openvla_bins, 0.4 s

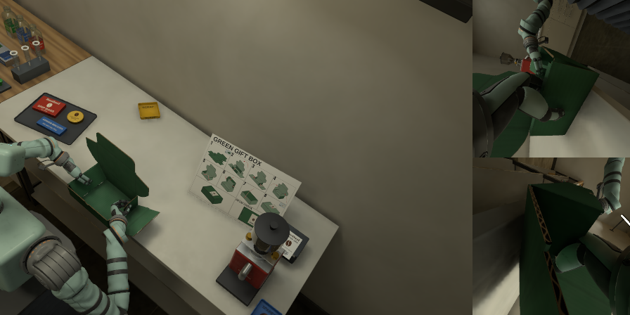R -439 196 1557, 44 -25 86, -80 -55 24, 0, tips 12 35 104, 17 44 104, 4 44 106. L -631 91 1598, 27 43 86, -74 -47 47, 31, tips 13 -19 105, 18 -66 106, 3 -61 105. Base. Camera 2316, 19 -61 -77

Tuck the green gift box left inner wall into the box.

128 128 128 128 128 128 0 128 128 128 128 128 128 128 128 128 126 128 139 150 100 135 0 130 108 120 127 143 124 129 136 125 128 128 128
